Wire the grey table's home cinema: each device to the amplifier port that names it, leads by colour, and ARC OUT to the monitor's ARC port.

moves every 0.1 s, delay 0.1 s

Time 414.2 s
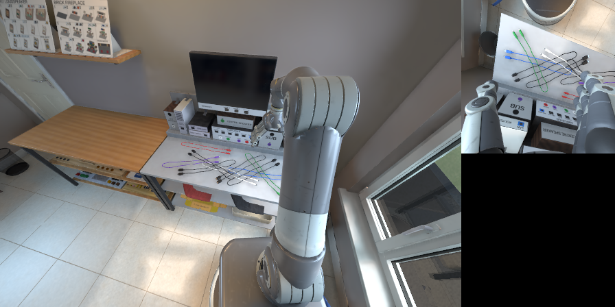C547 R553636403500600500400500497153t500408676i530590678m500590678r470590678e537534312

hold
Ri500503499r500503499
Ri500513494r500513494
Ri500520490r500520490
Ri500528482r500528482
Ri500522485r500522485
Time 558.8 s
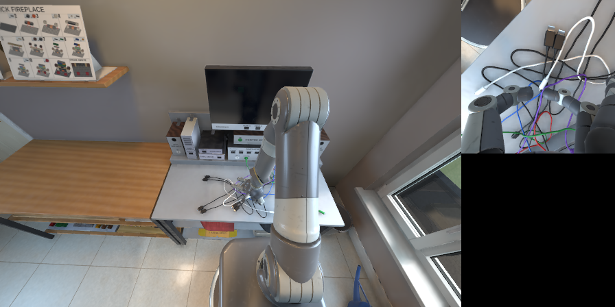C547 R528709359498599511438490578016t500479658i530624657m500519660r470625657e532545326

R479494507497527497500
R483495506497522497500
R487497503498515498500
R493498502499509499500
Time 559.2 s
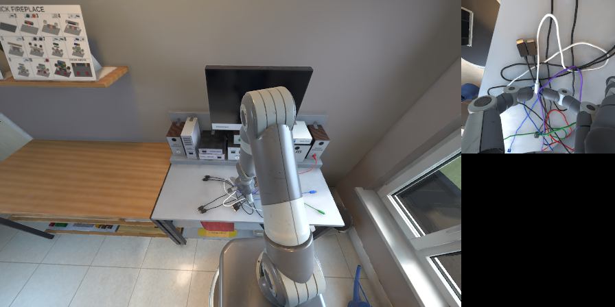C547 R520707361505600506468496595016t500479658i530624657m500519660r470625657e517545324

hold
hold
R500500499500500500500
hold
R500500500
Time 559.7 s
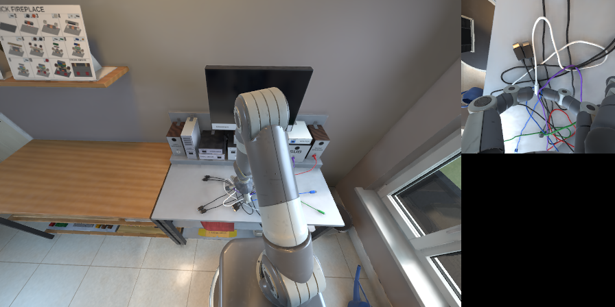C547 R519707362505600505471496596016t500479658i530624657m500519660r470625657e516545323

hold
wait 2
R505507499501498500500t500498500m500501500
R510515497502497501500
R513520497503497501500
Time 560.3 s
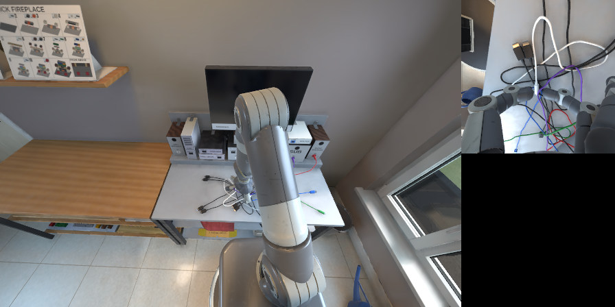C547 R521709361505600507469495595017t500479658i530624657m500519660r470625657e518547326

R513521497503497501500m500501500
R507519498502497501500
R502515502
R499510505
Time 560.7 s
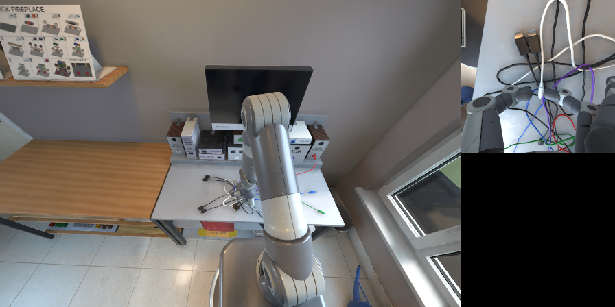C547 R525718361503599510465492593019t500478658i530624657m500520660r470625657e521553333

R498506506
R498505506
R498506504
R499507502
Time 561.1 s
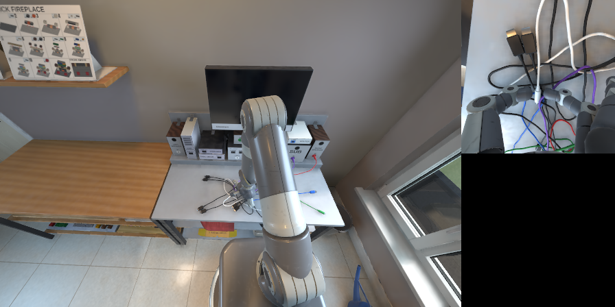C547 R524721363504599510465492593019t500478658i530624657m500520660r470625657e520556335

R500507501
hold
R500501500
hold
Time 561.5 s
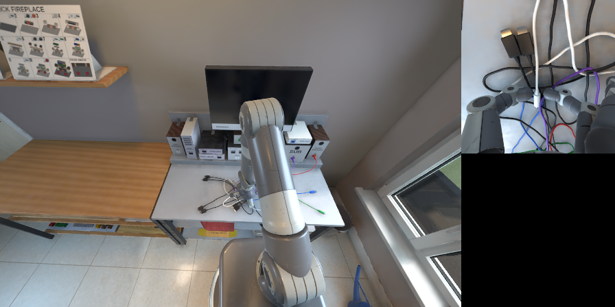C547 R524723363503599510465492593019t500478658i530624657m500520660r470625657e520557336

Rt500505500m500495500
hold
Rt500505500m500495500
Rt500504500m500495500
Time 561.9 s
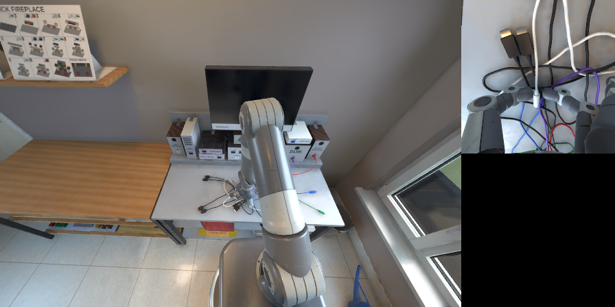C547 R524723363503599510465492593012t500481658i530624657m500516660r470625657e520557336

Rt500503500m500495500
Rt500503500m500495500
Rt500504500m500494500
Rt500504500m500495500
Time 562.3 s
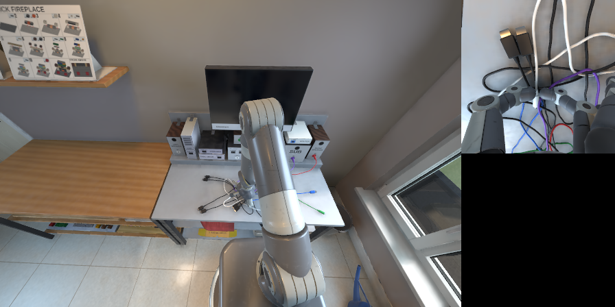C547 R524723363503599510465492593004t500484658i530624657m500511660r470625657e520557336

Rt500504500m500494500
Rt500502498m500496497
Rt500508495i500495504m500487492r500496503
Rt500513492i500493506m500480487r500493506
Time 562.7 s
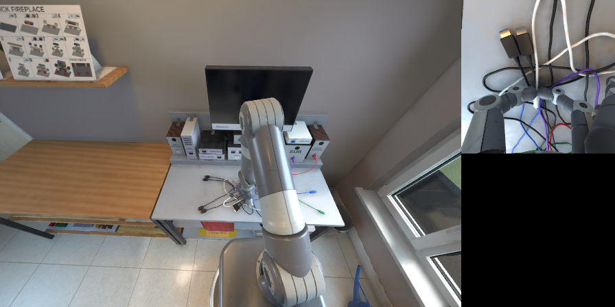C547 R524723363503599510465492593000t500486659i530624657m500509661r470624657e520557336

Rt500514491i500492506m500478485r500493506
Ri500492506r500492506
Ri500492506r500492506
Ri500492505r500492506
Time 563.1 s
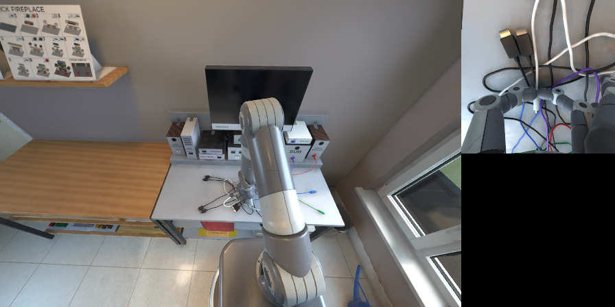C547 R524723363503599510465492593000t500487658i530615664m500508661r470616664e520557336

Ri500492505r500492505
Ri500492505r500492505
Ri500492505r500492505
Ri500492504r500492505
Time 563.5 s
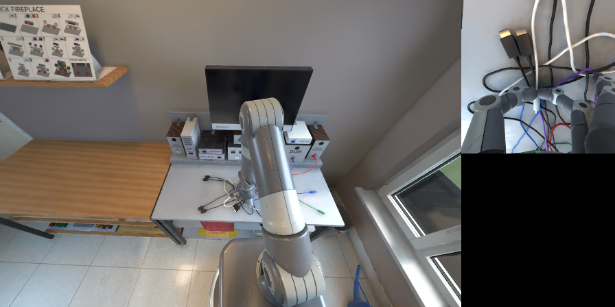C547 R524723363503599510465492593000t500487658i530607670m500508661r470606671e520557336

Ri500492504
Ri500492504r500497502
R500499500
R500494500
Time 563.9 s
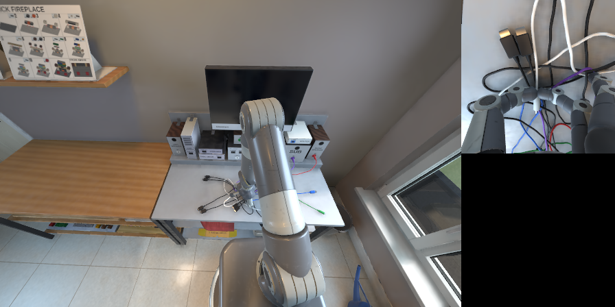C547 R524723364503599511465491593000t500487658i530601673m500508661r470600675e520557336

R500487500i500494503r500501499
R500477503500496500500
R498472508500490500500
R493473524499480499500r500498500
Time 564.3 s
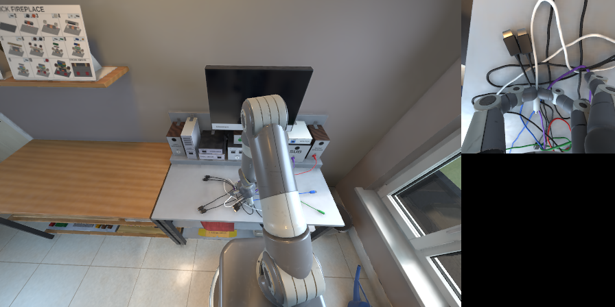C547 R524715364503599511461491592000t500487658i530595676m500508661r470601674e522550330

R488479540498470499500
R485486549497466499500r500496501
R486491551498466498500r500496502
R486494551499466498500
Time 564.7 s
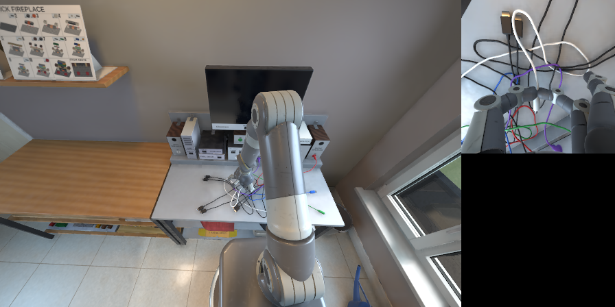C547 R518707382500600508425495565000t500487658i530595676m500508661r470597675e529551333

R486497551499466499500
R488500551499469499500
R490502548500472499500
R493504538501479499500
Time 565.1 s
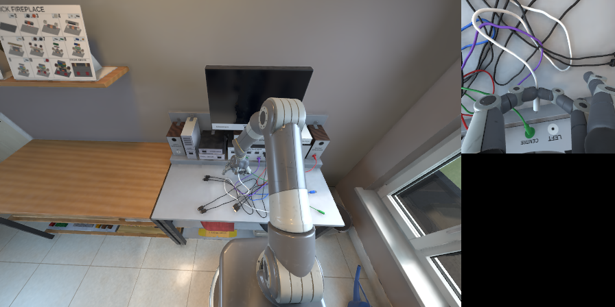C547 R513706405499600506402498521000t500487658i530595676m500508661r470595676e535563342

R497505527501487500500
R500504518501494500500
R500503512
R499501506
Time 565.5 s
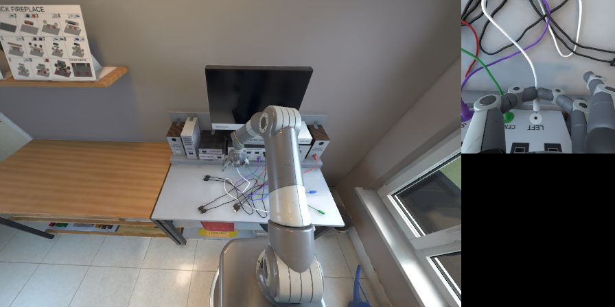C547 R512708416499600506400499504000t500487658i530595676m500508661r470595676e536569346

hold
hold
hold
R500500500
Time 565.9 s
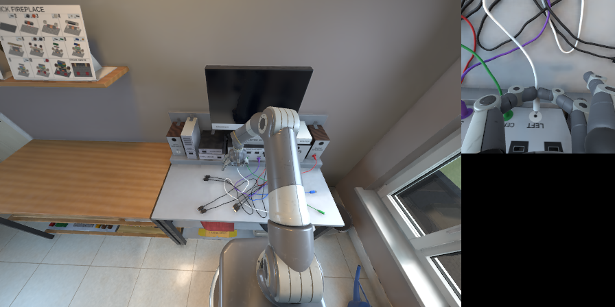C547 R512708417499600506400499504000t500487658i530595676m500508661r470595676e536569346

hold
hold
R501502506499500502500
R502504511499499504500
R502504510
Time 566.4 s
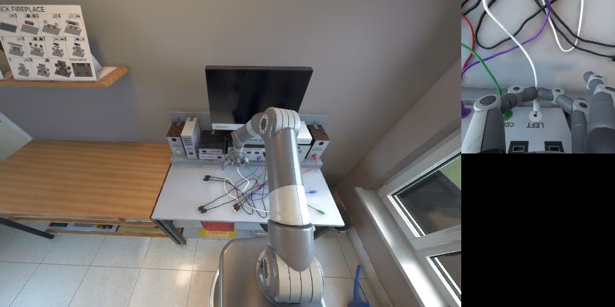C547 R512709420496600505400496503000t500487658i530595676m500508661r470595676e539572348

R501502507
R499502505
R500503505
R500501505
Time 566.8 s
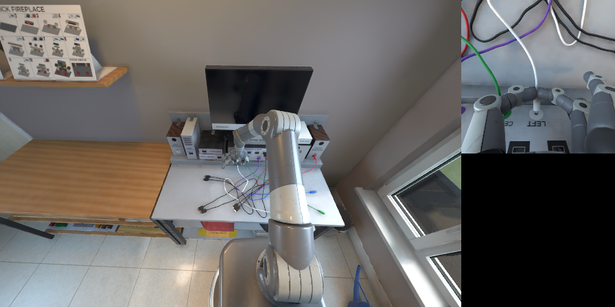C547 R512710422495600505400495503000t500487658i530595676m500508661r470595676e539575349

R500500504
R500499504
hold
hold
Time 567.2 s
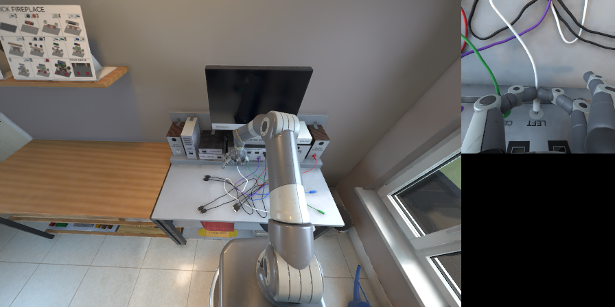C547 R512710423495600505400495503000t500487658i530595676m500508661r470595676e539575350

hold
Rt500511494m500482489r500499500
Rt500509495m500485491
R500495503t500508496m500488493
R500492503t500507496m500489493
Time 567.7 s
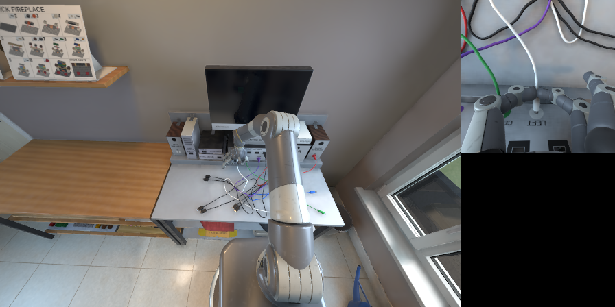C547 R512710423495600505400495503000t500487659i530595676m500508661r470594676e539575349

R501490504t500506496m500490494
R501490506t500506496m500491494r500501500
R501492510t500505497m500491495
R502494514m500492495
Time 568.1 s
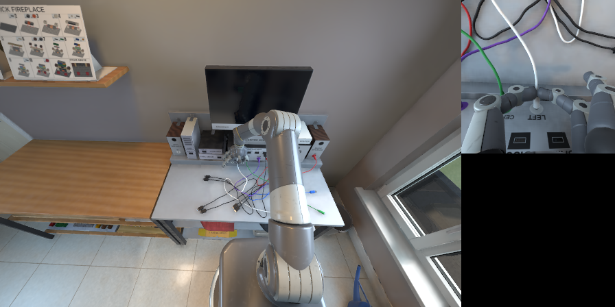C546 R512707424495600505400495503000t500486659i530595676m500508662r470595676e539574349

R502496516
R502497516
R502496516i500501500r500501499
R502496516502501500500t500505497i500502499r500502499
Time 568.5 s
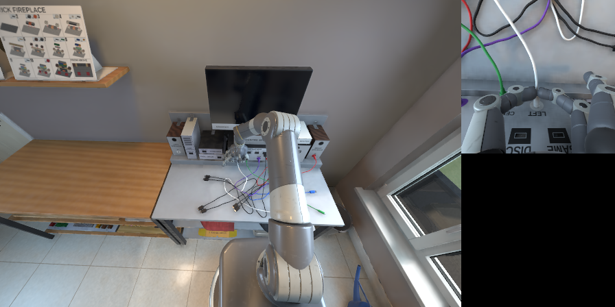C546 R513707425495600504400495503000t500486659i530595676m500508662r470595676e540576351

Rr500503499
Ri500502499m500492495
R501496515i500502499r500504498
R501497511501501500500t500502497i500508496m500496496r500509495
R501498507500500500500t500498499i500516491m500503498r500511494
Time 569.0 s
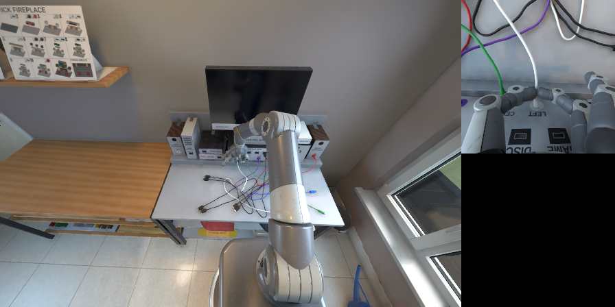C546 R513707425495600505400495503000t500486659i530598675m500509662r470596676e540575350

R501499504t500495499i500521487m500508499r500519488
R501499501t500495499i500519487m500509499r500516490
R501499501t500494500i500513490m500507500r500513491
R501498500i500508494m500503500r500512491
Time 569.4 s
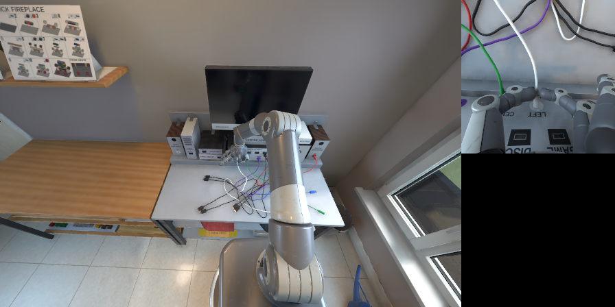C547 R513707424495600505400495502010t500482658i530619662m500516660r470614665e540575349

R500491496t500499500r500512490
R500483491499500500500t500497500m500503500r500513488
R497478481500494500500r500506495
R491478473500487500500m500503500r500500501
